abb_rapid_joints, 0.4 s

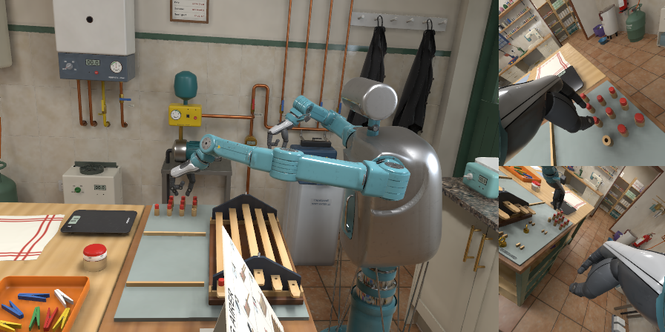R joints 98 82 -59 137 88 -77 51, 414 -268 1049, -2 17 -99, 99 14 0, 14, tips 15 27 125, 15 67 126, 7 43 74. L joints 106 3 -98 40 77 -58 55, 741 49 962, 2 -18 -98, -99 -14 0, 12, tips 15 -28 125, 16 -66 126, 6 -44 74. Torso joints 230. Base. Camera 448 1392 1516, 4 -95 -31, -100 -6 6
T_ROB_R: MoveAbsJ [98.0,82.5,-59.4,136.8,88.2,-77.3,51.4], vmax, fine, tool0;
T_ROB_R: g_MoveTo 13.6;
T_ROB_R: Set_thumb [15.0,26.6,124.8];
T_ROB_R: Set_index [15.3,67.3,125.9];
T_ROB_R: Set_middle [6.7,43.2,73.8];
T_ROB_L: MoveAbsJ [106.5,2.8,-98.0,40.0,76.7,-57.6,55.3], vmax, fine, tool0;
T_ROB_L: g_MoveTo 12.3;
T_ROB_L: Set_thumb [15.4,-27.6,124.5];
T_ROB_L: Set_index [15.6,-65.9,125.9];
T_ROB_L: Set_middle [6.5,-43.9,74.2];
Set_torso [230.2];
Set_base [0.0,0.0,0.0];

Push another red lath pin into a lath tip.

T_ROB_R: g_MoveTo 13.5;
T_ROB_R: Set_thumb [14.9,26.7,124.8];
T_ROB_R: Set_index [15.3,67.0,125.9];
T_ROB_R: Set_middle [6.7,43.2,73.9];
T_ROB_L: MoveAbsJ [103.4,3.3,-98.6,40.9,74.3,-55.0,57.1], vmax, fine, tool0;
T_ROB_L: g_MoveTo 12.5;
T_ROB_L: Set_thumb [15.6,-27.5,124.5];
T_ROB_L: Set_index [15.5,-66.1,125.9];
Set_base [-0.1,0.1,0.0];
